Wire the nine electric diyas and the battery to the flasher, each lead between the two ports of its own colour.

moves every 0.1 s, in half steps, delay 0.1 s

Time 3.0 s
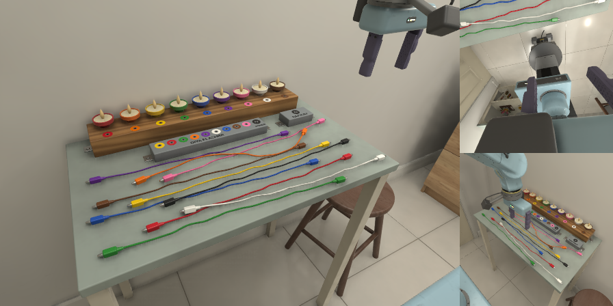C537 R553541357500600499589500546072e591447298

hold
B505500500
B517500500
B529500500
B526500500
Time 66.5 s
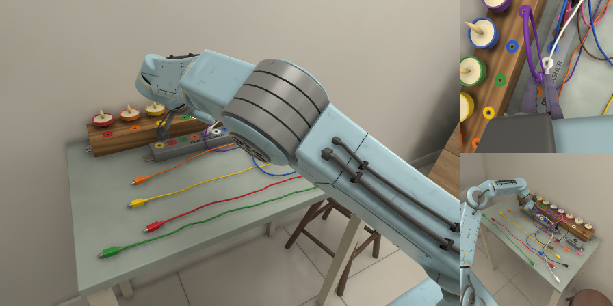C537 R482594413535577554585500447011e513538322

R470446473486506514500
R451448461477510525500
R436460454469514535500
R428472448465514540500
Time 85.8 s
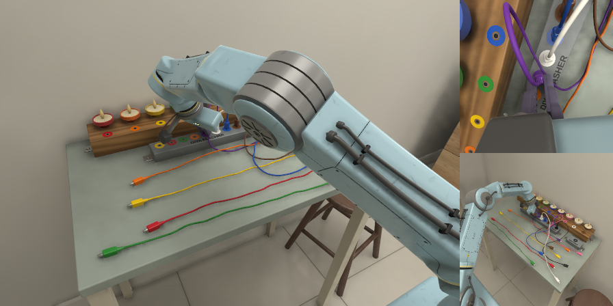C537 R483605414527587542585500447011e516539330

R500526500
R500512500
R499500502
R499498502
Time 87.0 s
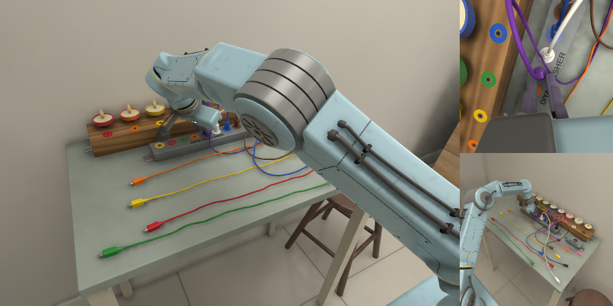C537 R481601412527588540584499446015e516538328

R476434467493502506500
R481420471480506518500
R483414476470510527500
R479416472464510533500
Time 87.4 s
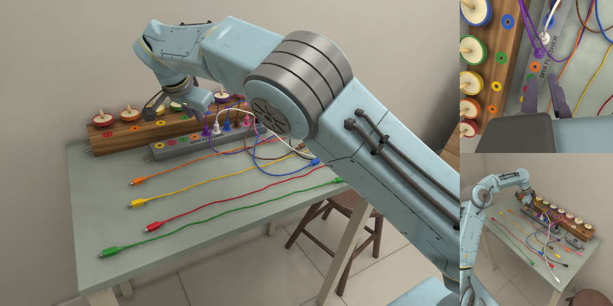C537 R477587406520593531583501444018e519533328

R468430462460510536500
R459450450460512536500
R450474440460512538500
R448500435460512538500
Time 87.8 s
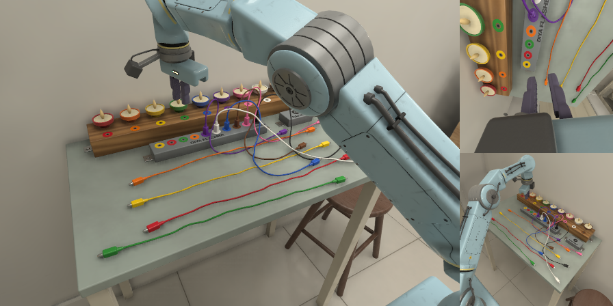C537 R469573397496600503577505436018e526529335

R451524438460512536500
R454544441460512536500
R461562451460512538500
R470570462460512538500
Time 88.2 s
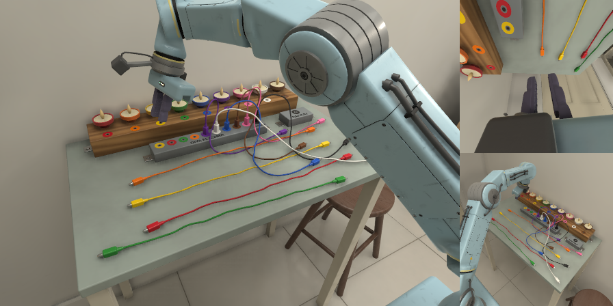C537 R459579384469592476569504428018e530526336

R477576472460512536500
R482580480463512535500
R488570487472510528500
R494558493483506517500
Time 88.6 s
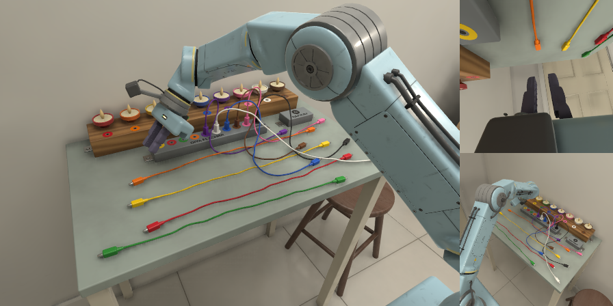C537 R454597378443569456561500421018e533529343

R495544496490502509500
R497532497
R499520497
R500508500
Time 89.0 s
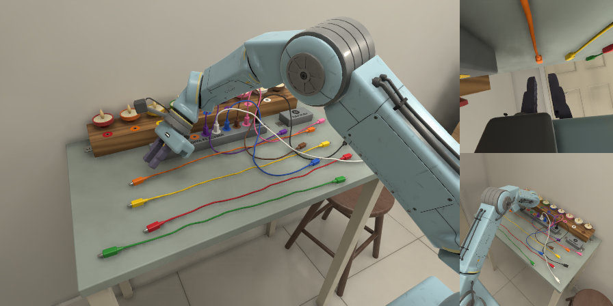C537 R454604377440565454561499420018e532532346

hold
hold
hold
R487508490
R476516480499502502500
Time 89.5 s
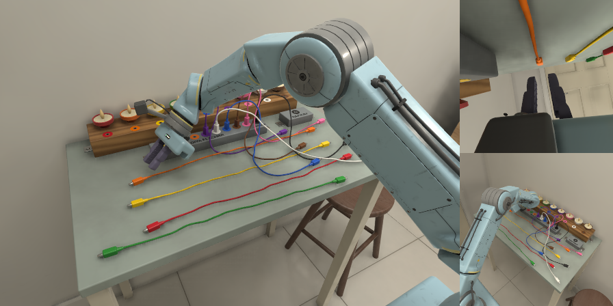C537 R453604377440565454560499420018e532533346

R472522478
R479522483
R483522489
R490518492
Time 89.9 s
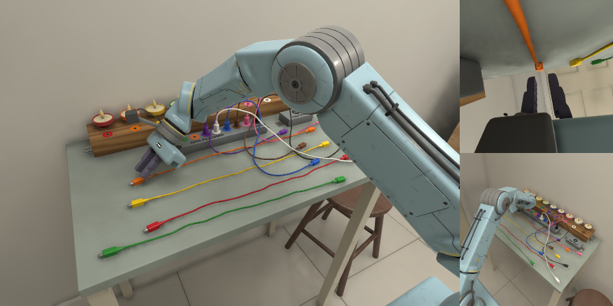C537 R448609373439564454560499420018e529535345

R495514496
R497510497
hold
R500502500
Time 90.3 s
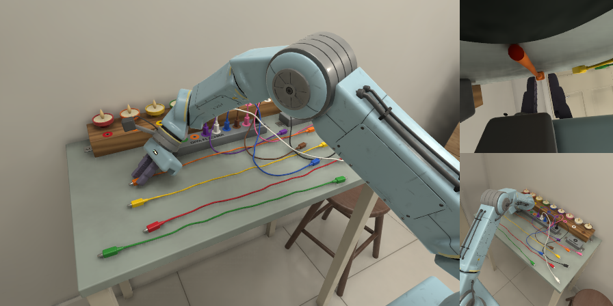C537 R447612372439564454560499420018e528537345

R500500500500500500482
hold
hold
hold
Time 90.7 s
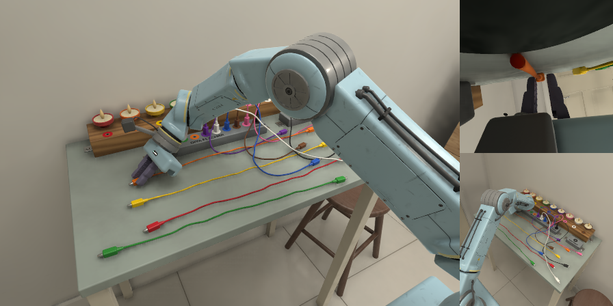C537 R447612372439564454560499420011e528537345

hold
hold
hold
hold
R500484500503500499500e498492489
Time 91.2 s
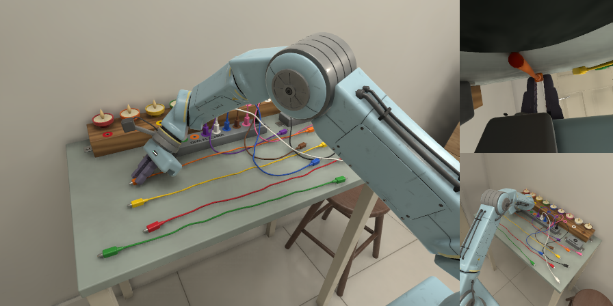C537 R447612372439564454560499420011e528537345

R501466503506498496500e497484480
R503448503517496485500
R505438508527494474500
R509426514536492467500
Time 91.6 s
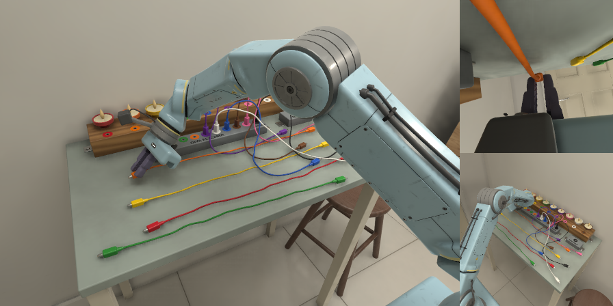C537 R447603373445573459562502421011e527532338

R517422524540490464500
R522426532540490462500
R525432540540490462500
R533440547541490460500
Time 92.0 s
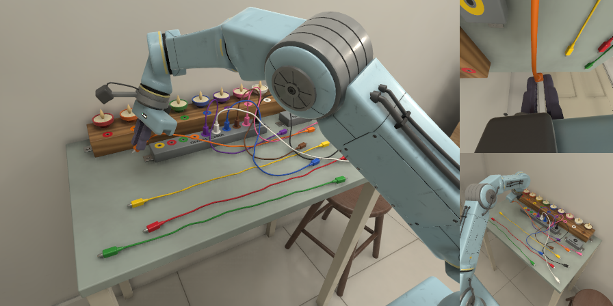C537 R451589377466591477568506427011e525529332

R539448554541490460500
R543462560540492462500
R546474563540490462500
R550494564540490462500
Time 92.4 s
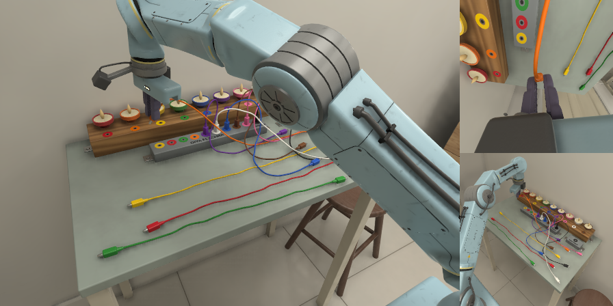C537 R459577389494600505575507434011e521532331

R552514565540490462500
R551536561541490460500
R544554553541490460500
R533566541536492467500
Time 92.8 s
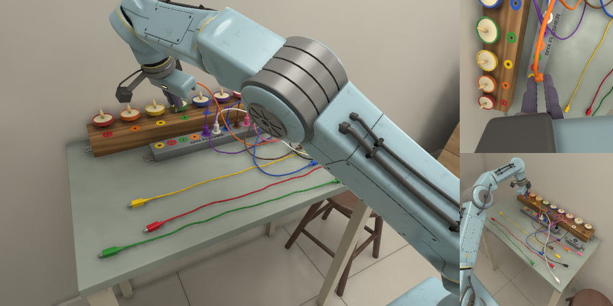C537 R469579402520592535581504442011e518535327

R525566529527494474500
R518556520517496483500
R510544513
R505530508
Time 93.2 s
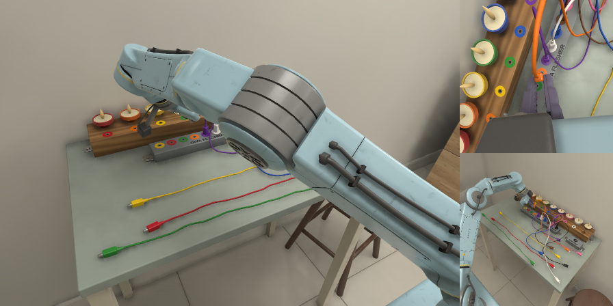C537 R475593409535576554584500446011e511542321

R504522506
R501514503
hold
hold
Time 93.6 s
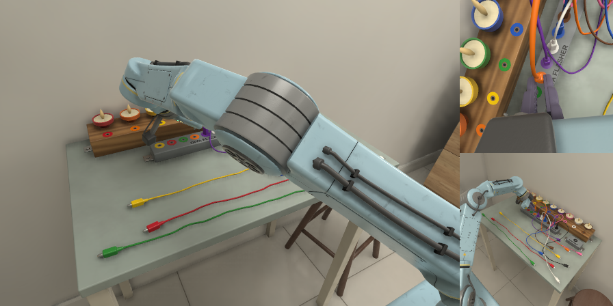C537 R476597410535577554584500446011e511543322

hold
R500510500
R500520500499500497500
R500524500
R500520500
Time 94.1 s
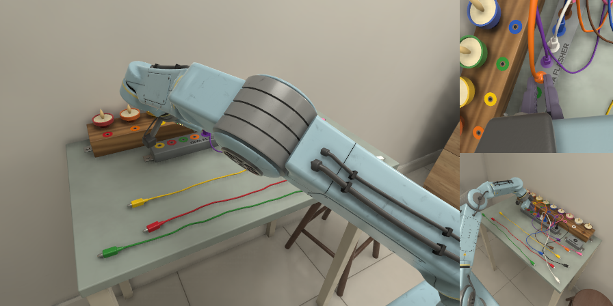C537 R476600410536576554584499446011e510545322

R501518498
R501518498
R500518500
R500522500
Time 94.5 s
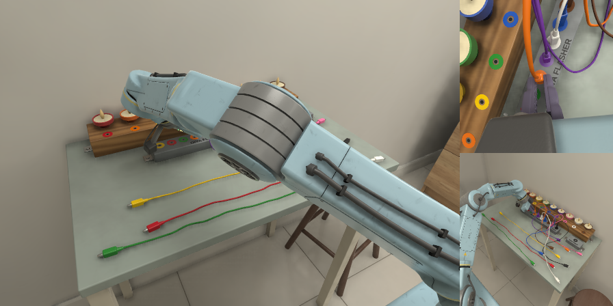C537 R476603410535576554584499446011e509546322

R503528499
R503528499
R503526499
R503524499
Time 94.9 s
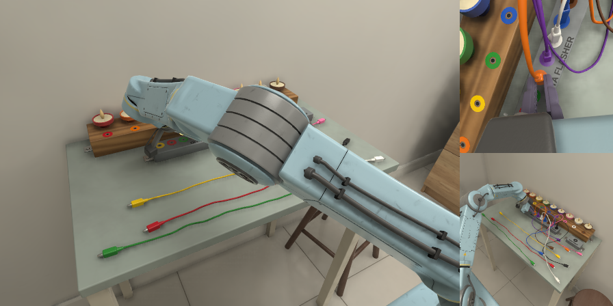C537 R476605410535575555585499447011e509547322

R502510501
R502498501
R502496501
hold
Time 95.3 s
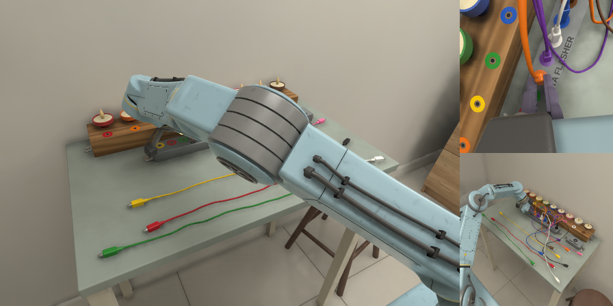C537 R476605410535576554584499446011e509546322

hold
R501494498500500500510
R501494498500500500504
hold
hold
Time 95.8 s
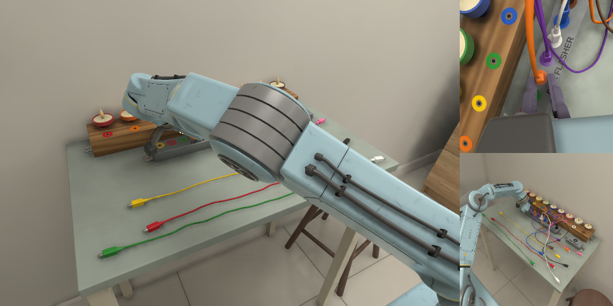C537 R476604410535577554584499446016e509546322

hold
hold
R498494495
R491484486
R483466476500500500503
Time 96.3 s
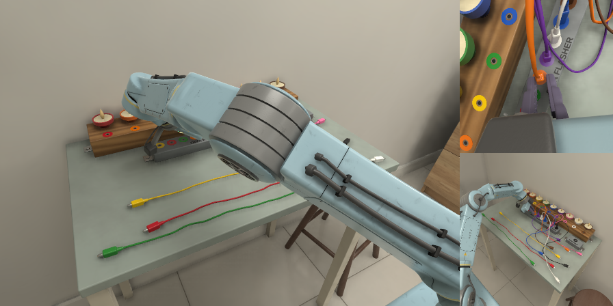C537 R476603410535577554584499446015e509545321

R477448470
R478428463493502508500
R478406462481508521500
R482400452472514532500
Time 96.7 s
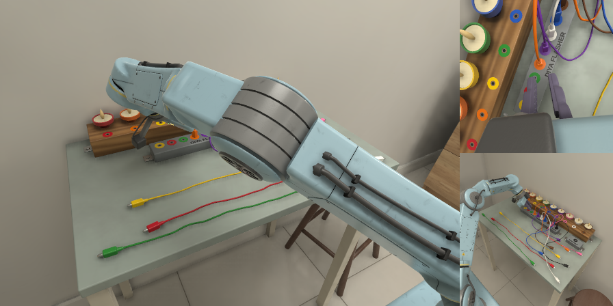C537 R471593403534578552584500446018e511541319

R479416432466516538500
R478440412465516540500
R477460399464516542500
R477480388464516542500
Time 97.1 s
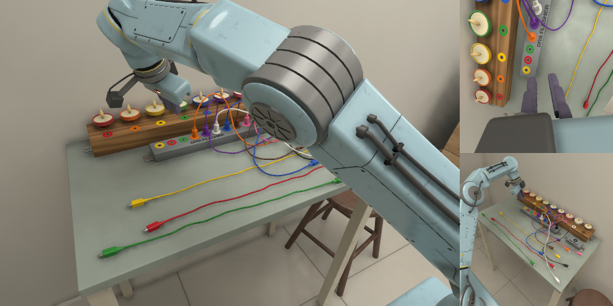C537 R466574387512596526575509435018e522524317

R479494389464516542500
R478508391465514540500e547442456
R480516391463514539500e548448459
R482528392463516541500e550454466
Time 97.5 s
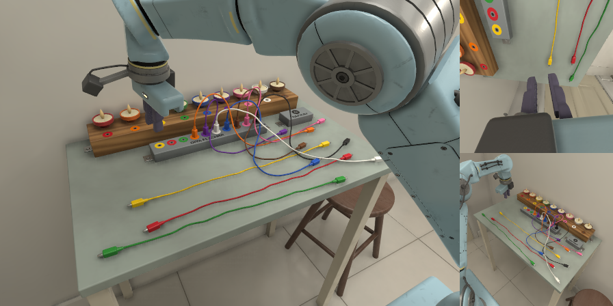C537 R462573365487599504565512425018e530514310

R484536397464516542500
R484548404465516540500e543470495
R483558416467514536500e536478523
R486566432469512535500e529490546
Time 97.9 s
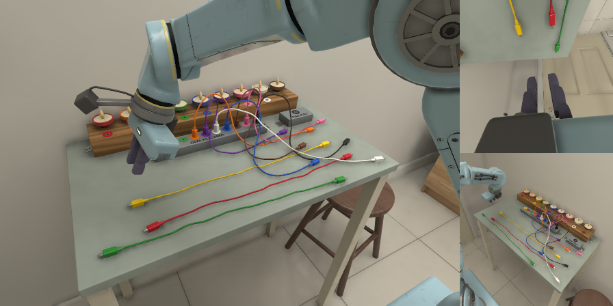C537 R458580343457588482552508415018e540505304

R488566453475512531500e518502563
R491568467477512527500e510514575
R495560479483508521500e498522566
R496552488489504513500e489524545
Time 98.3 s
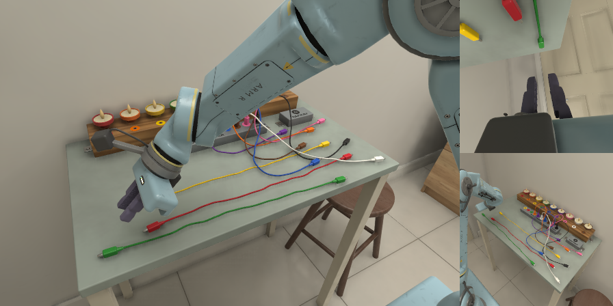C537 R455596330434569470542500409018e544507320

R496540494495502507500
R496530499
R498518499
hold
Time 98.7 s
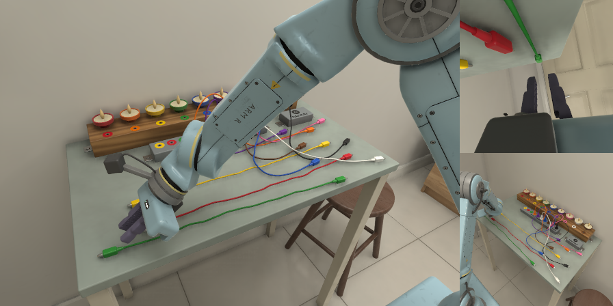C537 R455603329431565469540499409018e541509323

hold
hold
R487506495
R474514490500498500500
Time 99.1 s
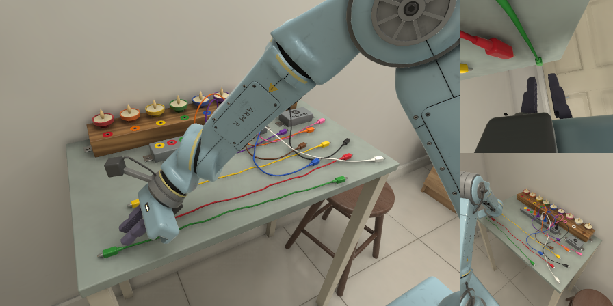C537 R454604329431565469540499409018e540511323

R470522488
R476522489
R482520491499500502500
R489518496
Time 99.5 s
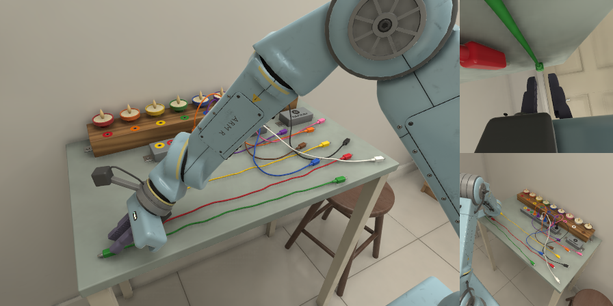C537 R449609326431565468541499409018e535515324

R494514500
R496510499
hold
hold
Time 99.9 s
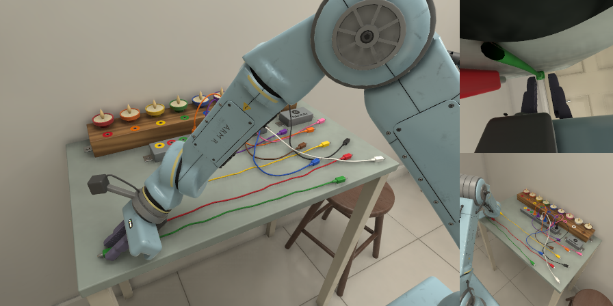C537 R447611326431564468541499409018e534516325

hold
R500500500500500500482
hold
hold
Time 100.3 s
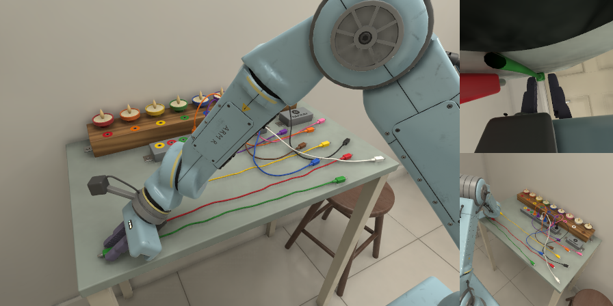C537 R447611326431564468541499409014e534516325

hold
hold
hold
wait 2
R501486503503500499500
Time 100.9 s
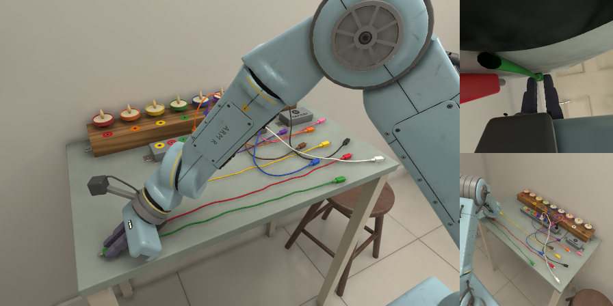C537 R447611326431564468541499409011e534516325

R501468503504498495500
R502450505509494488500e512472458
R503438514516492481500e506470429
R508432524522490476500e501474419
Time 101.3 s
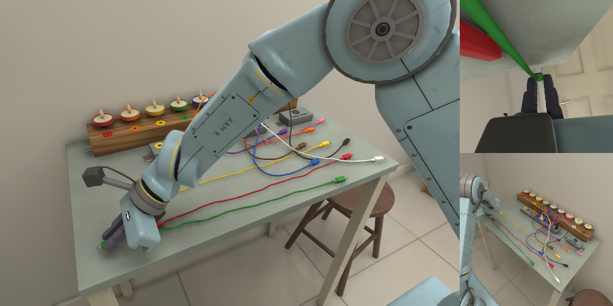C537 R448605327434568469543501410011e536513320

R512434537523490473500e496484428
R514434546524490471500e489494440
R519434561530488467500e484504457
R524438576533486464500e481512482
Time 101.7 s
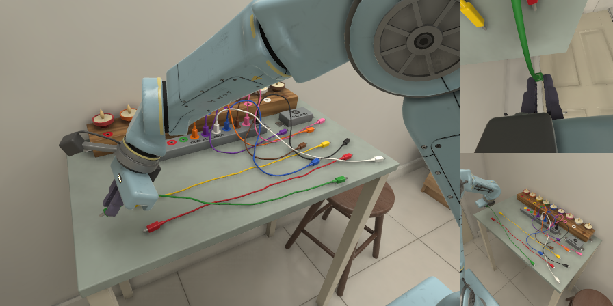C537 R450589336454586479552508415011e534509303

R528446593534486462500
R530456600535486460500
R528468605535486460500
R526478609535486460500
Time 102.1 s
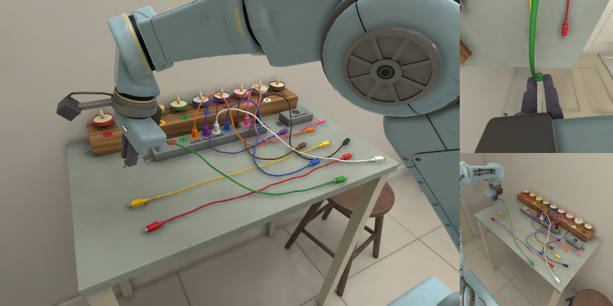C537 R457577355481598500564512424011e528515306

R527492613533486459500
R527504613533484459500
R526518611535484460500
R524530608535484460500
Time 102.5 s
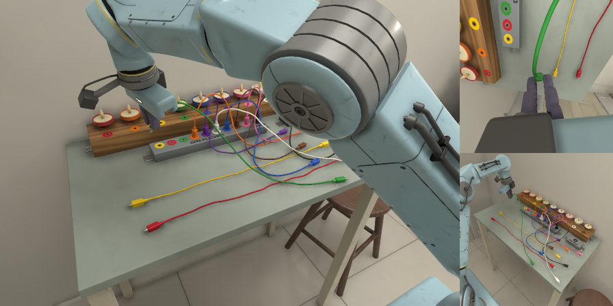C537 R462576380510597524575509435011e519527315

R522546603535484460500
R520558593532486463500
R516562570526488472500
R513558550518492481500
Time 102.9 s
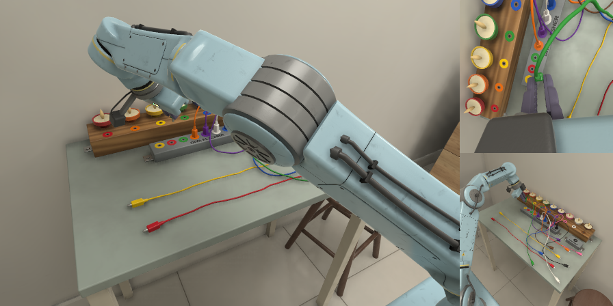C537 R467584399529584546582502444011e512539320

R510548530508496490500
R506538517501498496500
R503526508
R503520503
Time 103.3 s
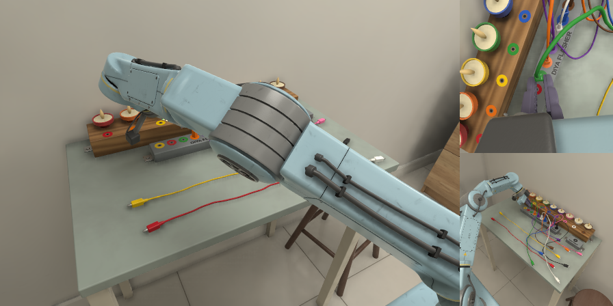C537 R469594406535577554585499447011e509546322

R501510503
R500504500
hold
hold
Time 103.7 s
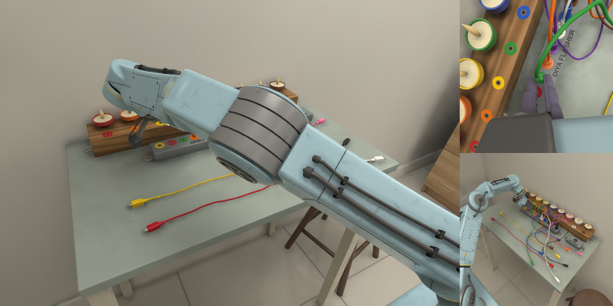C537 R469597407534577554585499447011e509547322

R498510499
R499522497501502498500
R499524497
R500520500
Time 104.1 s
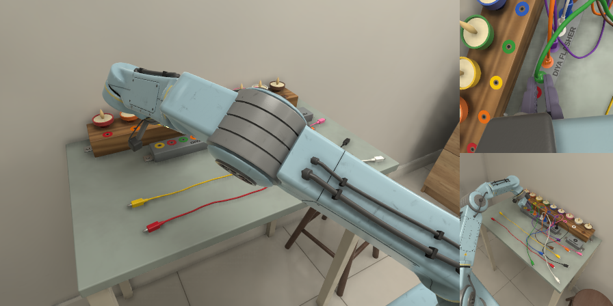C537 R469600406535576554584499446011e508549322

R502518501
R500518500
R498518499
R500524500
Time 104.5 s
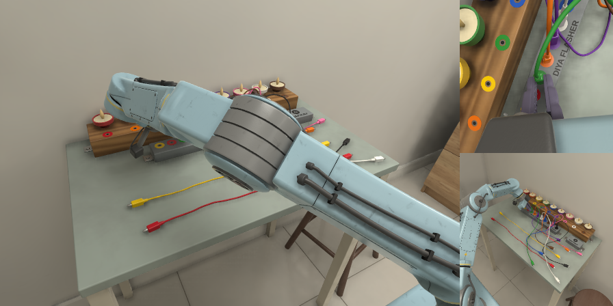C537 R469603407535576554584499446011e507550322

R500528500
R500530500
R500528500
R500524500
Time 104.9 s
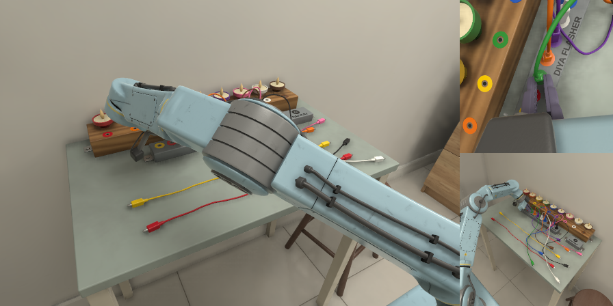C537 R469605407535575555585499447010e507551321

R500512500
R500500500
R500496500
hold
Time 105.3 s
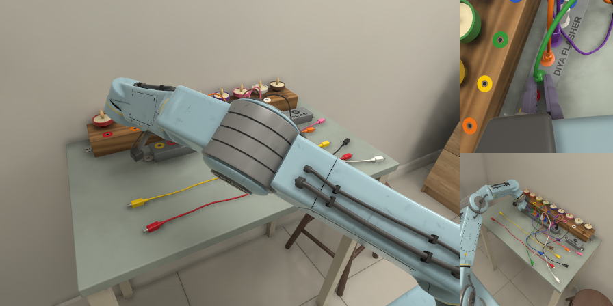C537 R469605407536576554584499446010e507550322

hold
R500496500500500500510
R501496498500500500504
hold
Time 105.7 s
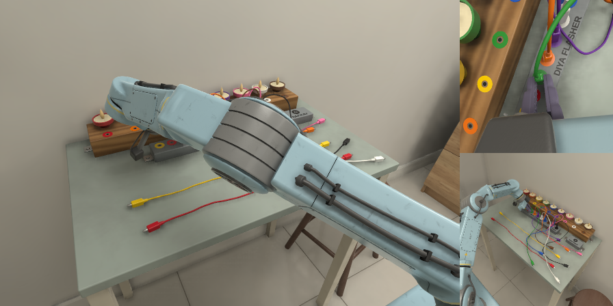C537 R469605407535576554584499446013e507550322

hold
hold
hold
R498494495
R490484487
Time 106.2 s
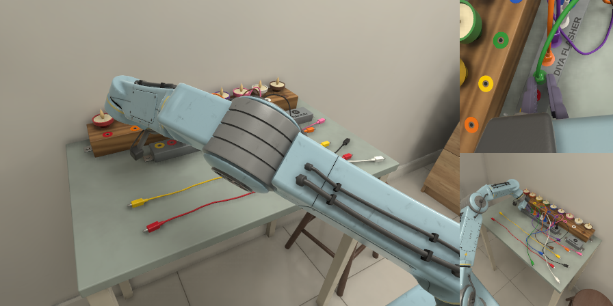C537 R469604407535576554584499446015e507550322

R483466476500500500503
R478452468
R479434466493502506500
R482418469480506518500
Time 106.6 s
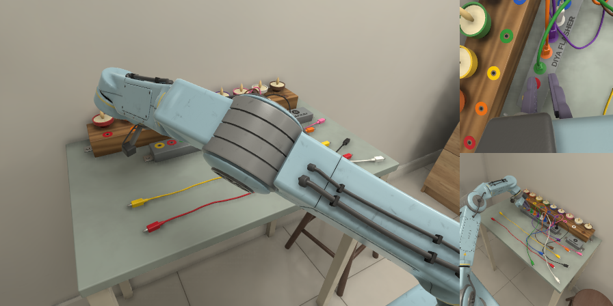C537 R465596401535577553584499446018e508547320

R493410467469508529500
R498416456465510534500
R502430439462512537500
R507452426461512539500
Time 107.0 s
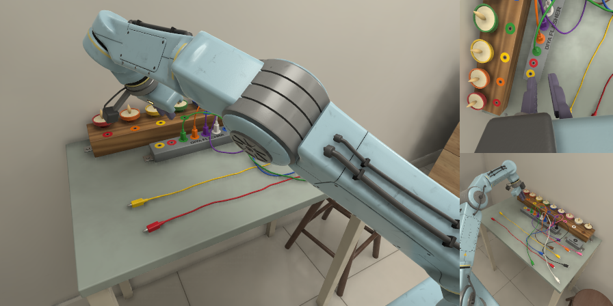C537 R463578392519592533580504440018e517533323

R512472414462510537500
R513490406460510538500
R516506410460510538500
R517518412462512537500
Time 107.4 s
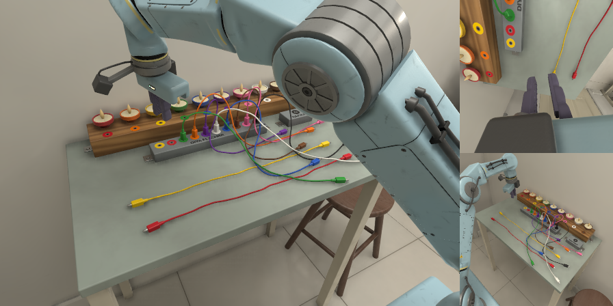C537 R465573373493600504573508432018e531515315

R516530414462512537500
R517540418460510536500
R515552429460510538500
R511566440462510537500
